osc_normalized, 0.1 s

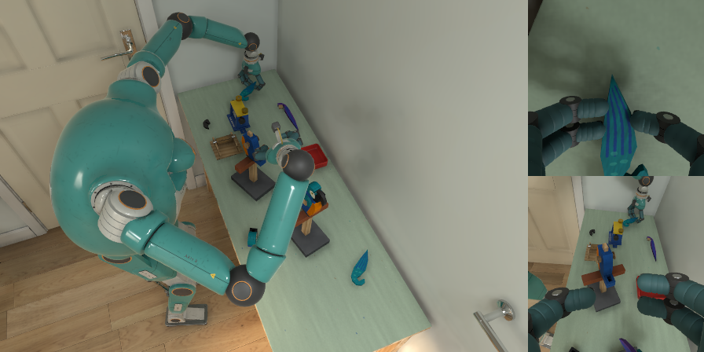R 422 -27 390, -14 80 -58, 95 28 16, 35, tips 0 -26 130, 12 26 131, -12 26 131. L 409 624 31, -1 3 -100, 72 -70 -2, 20, tips 0 21 130, 12 -15 130, -12 -17 130. Base. Camera 326 -771 1249, 6 59 -80, 99 -10 -1

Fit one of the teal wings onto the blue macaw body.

[0.051, 0.100, -0.017, -0.009, 0.101, -0.124, 0.58, 0.000, 0.000, 0.000, 0.000, 0.000, 0.000, 0.000, 0.000, 0.000, 0.089, -0.087, 0.072, -0.023, -0.094, 0.093, 0.93, 0.000, 0.000, 0.000, 0.000, 0.000, 0.000, 0.000, 0.000, 0.000, 0.000, 0.000, 0.000]
